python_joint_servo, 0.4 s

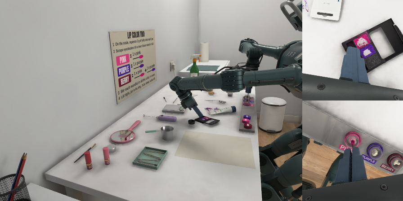R joints 100 36 -91 138 -85 85 63, 275 -90 98, 5 4 -100, 64 -77 0, 2. L joints 87 23 -102 54 -56 99 -127, 496 155 24, -52 -23 -82, -40 92 0, 0. Torso joints 259. Base. Camera 296 1169 458, 40 -86 -32, -91 -41 -5
right.servo_j([1.743, 0.629, -1.596, 2.417, -1.477, 1.492, 1.092])
right.gripper.move(0.002)
left.servo_j([1.525, 0.409, -1.789, 0.945, -0.975, 1.723, -2.217])
left.gripper.move(0.000)
torso.move(0.259)
base.move(0.000, 0.000, 0.000)

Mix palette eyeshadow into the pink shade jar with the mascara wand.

right.servo_j([1.743, 0.636, -1.593, 2.402, -1.468, 1.494, 1.071])
right.gripper.move(0.000)
left.servo_j([1.516, 0.408, -1.793, 0.944, -0.982, 1.712, -2.220])
